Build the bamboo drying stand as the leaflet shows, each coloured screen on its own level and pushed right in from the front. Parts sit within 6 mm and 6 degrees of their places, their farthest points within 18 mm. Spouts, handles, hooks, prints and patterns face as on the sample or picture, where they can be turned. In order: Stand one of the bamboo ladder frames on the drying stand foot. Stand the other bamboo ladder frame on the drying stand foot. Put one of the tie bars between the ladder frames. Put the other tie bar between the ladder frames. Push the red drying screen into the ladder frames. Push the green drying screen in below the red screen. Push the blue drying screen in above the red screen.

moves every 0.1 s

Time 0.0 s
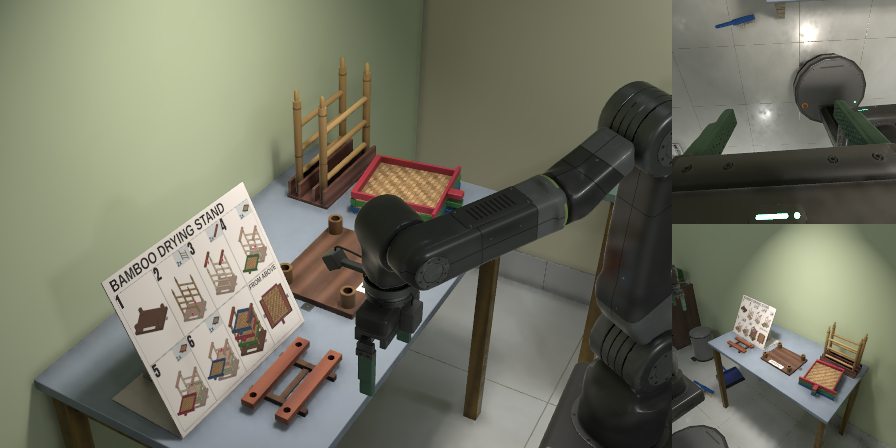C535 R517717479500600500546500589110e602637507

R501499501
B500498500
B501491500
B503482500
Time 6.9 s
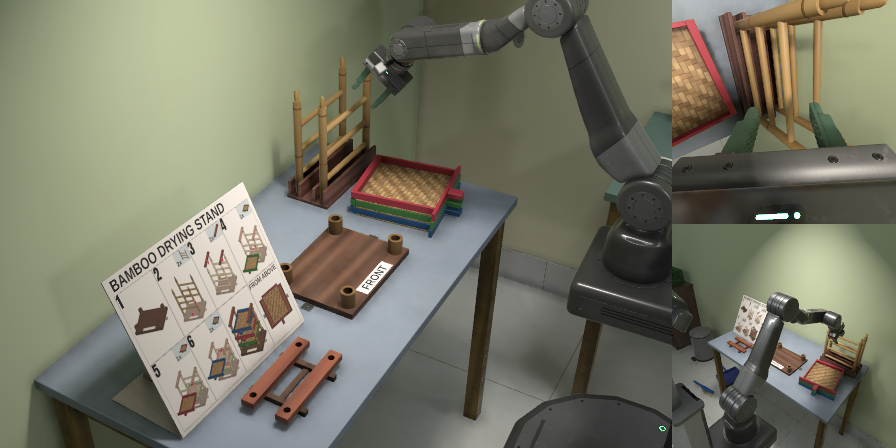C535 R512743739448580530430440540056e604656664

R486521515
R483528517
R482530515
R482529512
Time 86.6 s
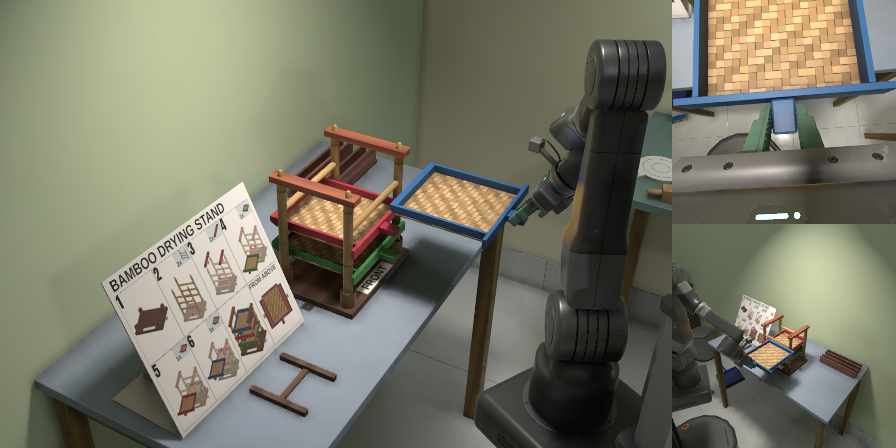C535 R587753621450581529550500587026e602635542

R468493463
R475495472
R483496482
R492497492
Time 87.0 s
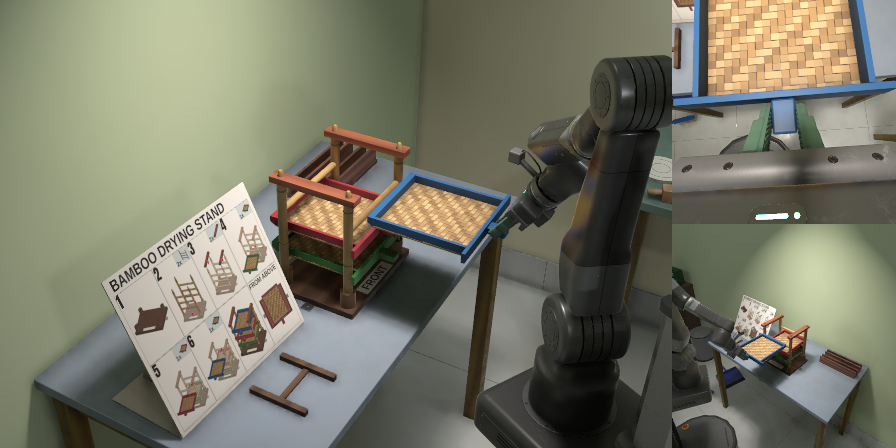C535 R576751609449581529550500587026e602635527

hold
hold
R499499500501500501500
hold
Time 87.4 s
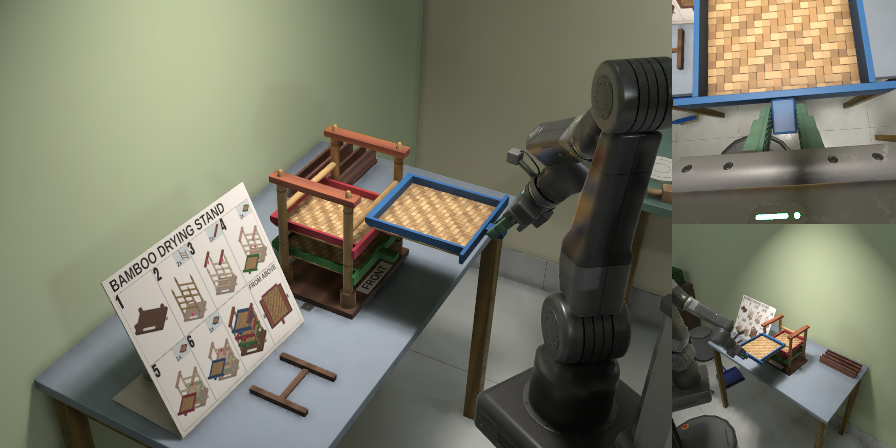C535 R575751608449581529550500587026e602635527

R497498501
R492498505501500502500
R486499509
R481499512
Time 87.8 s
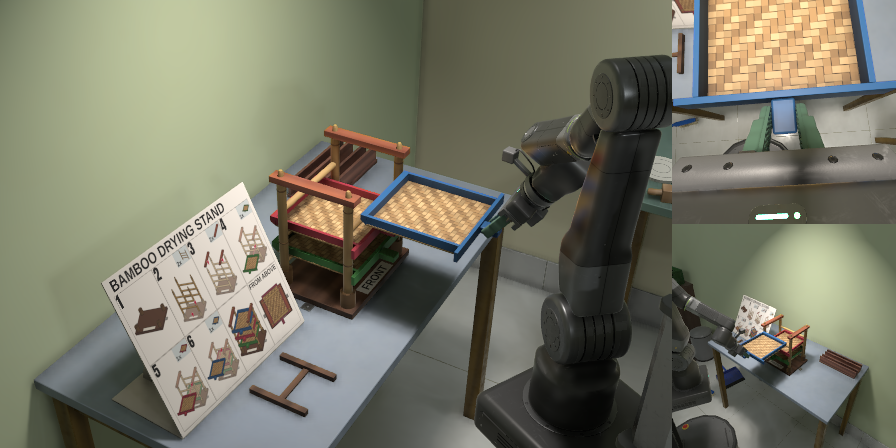C535 R572750610449581530550500587026e602635529

R476499514
R471499516
R467499518
R464499520
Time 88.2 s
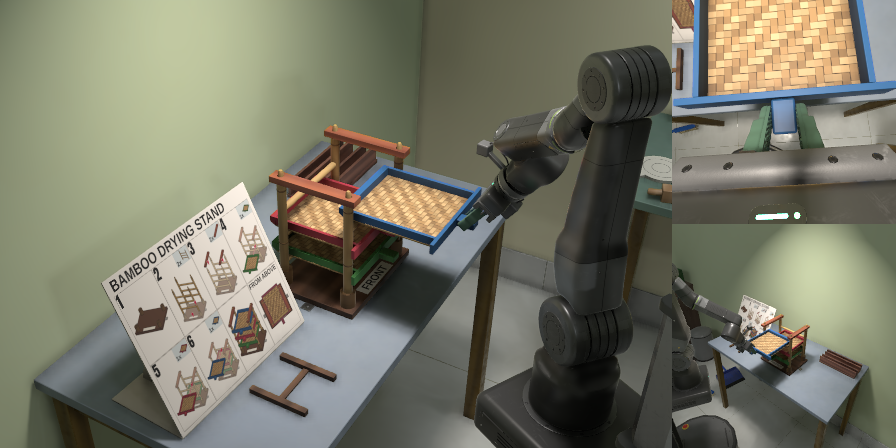C535 R560751617449581529550500587026e600635536

R464499520
R464499520
R464499520
R464499520
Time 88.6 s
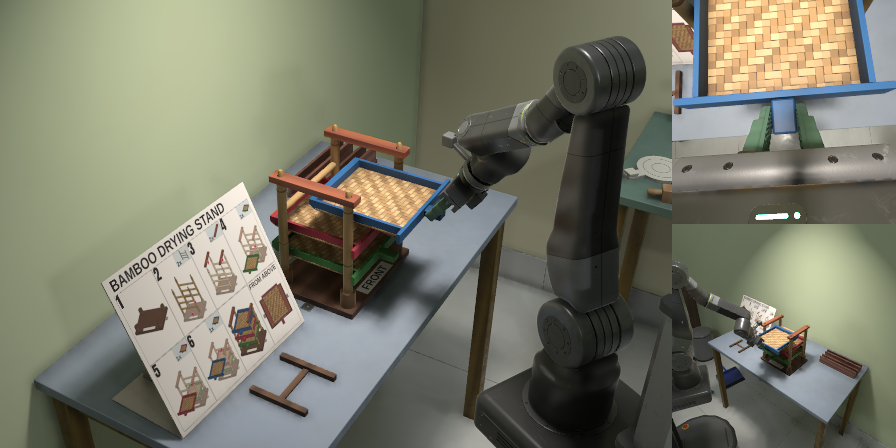C535 R545751626449581529550500587026e593636546

R466499519
R469500517
R474501515
R477502513
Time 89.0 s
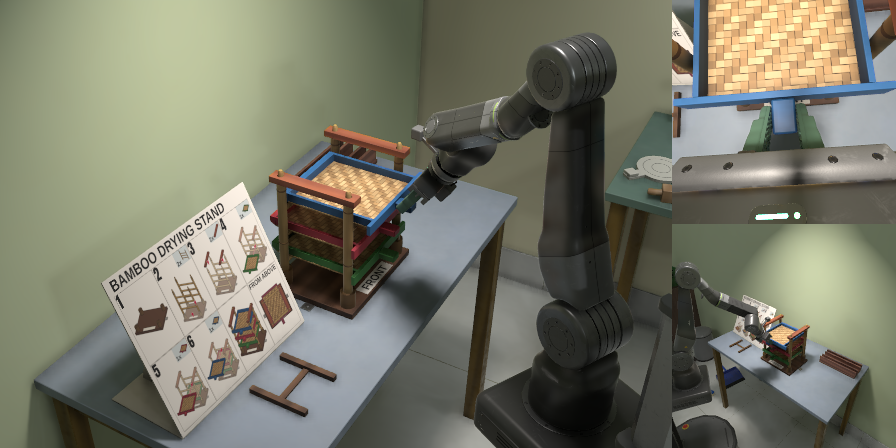C535 R531752634449581529550500587026e586639555

R482501510
R486500507
R492499504
hold
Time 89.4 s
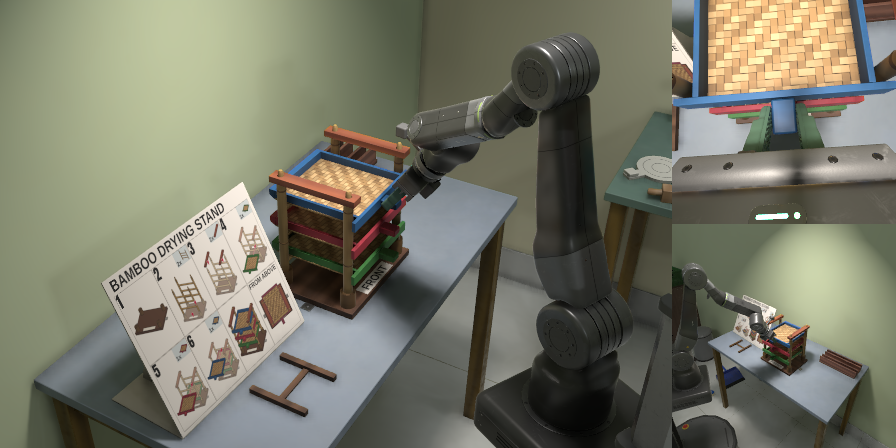C535 R524753638449581529550500587026e581641559

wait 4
R501499499
hold
R501498499
hold
hold
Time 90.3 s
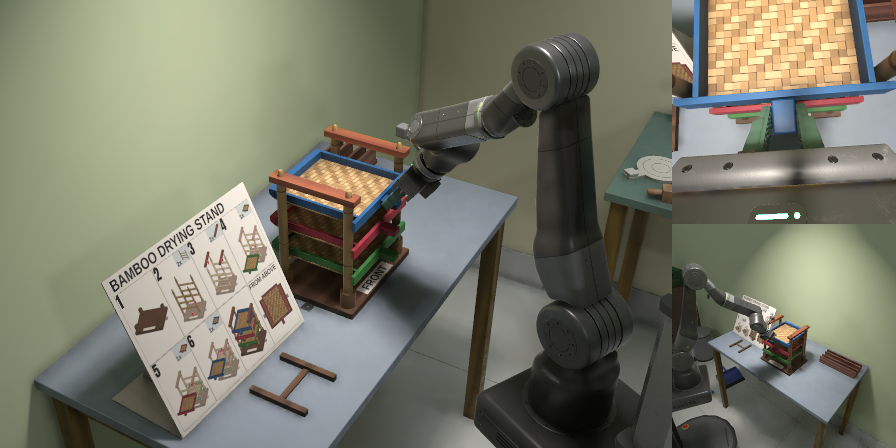C535 R525753638449581529550500587026e582641559

R500499499501500500520
hold
hold
hold
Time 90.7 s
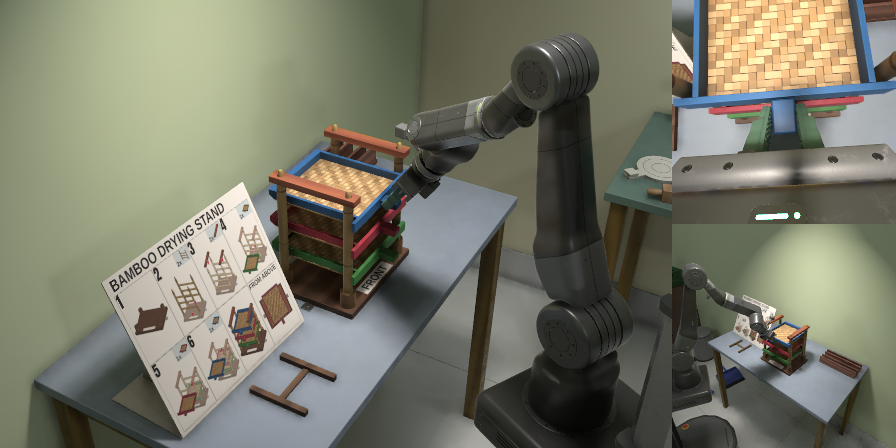C535 R525753638449581530550499587026e581641558

hold
hold
hold
hold
R504494498500500500540
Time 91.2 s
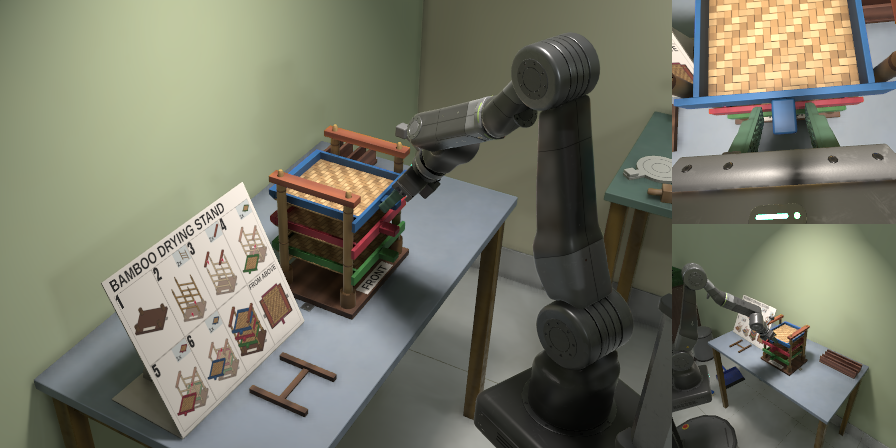C535 R525753638449580530550499587046e582641558

R508488495500500500540
R514479491500500500540
R520473488500500500524
R528471484
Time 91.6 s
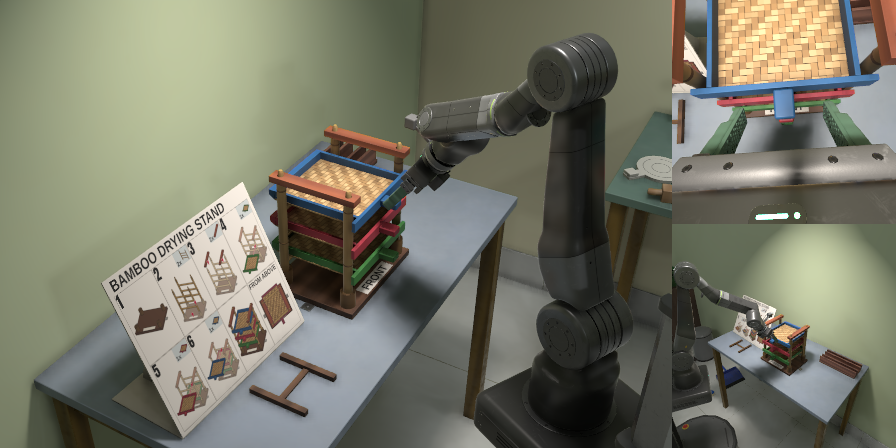C535 R529747635449580530550499587086e588638551

R533474481
R534480480
R531486481
R523490486
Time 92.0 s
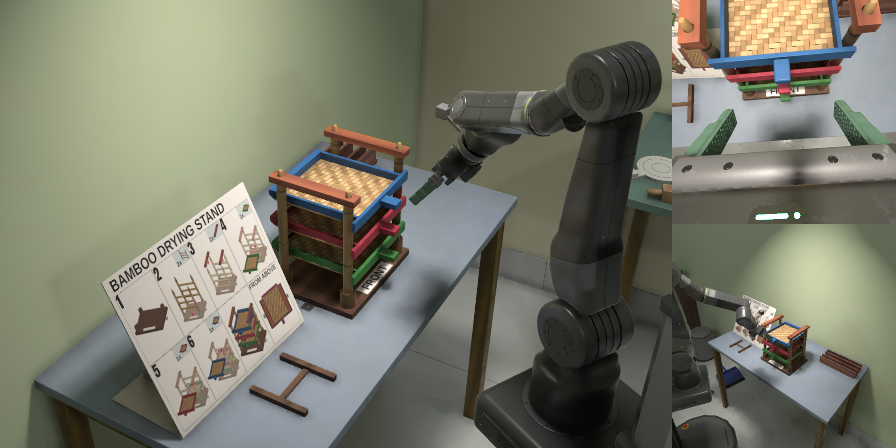C535 R544736627449580530550499587110e598635537

R515494491
R507497496
R502499499
hold
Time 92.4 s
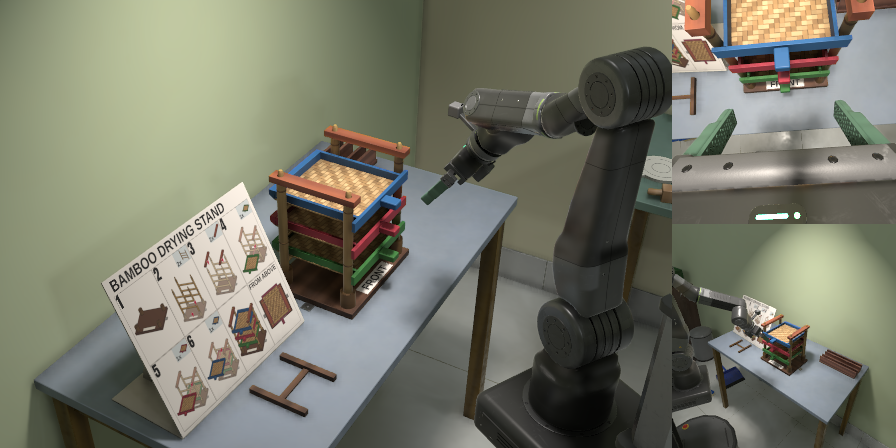C535 R548734624449580530550499587110e600635533

hold
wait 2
R500500501
hold
hold
